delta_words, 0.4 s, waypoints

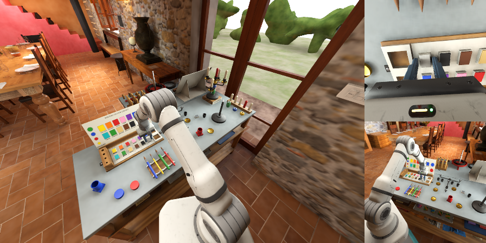R -249 706 565, 0 100 1, -79 0 -62, 33. Base. Camera 745, 0 68 73, 100 0 0

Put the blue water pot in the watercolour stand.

R left 1 up 12 near 2 tipaway 0 B500500500
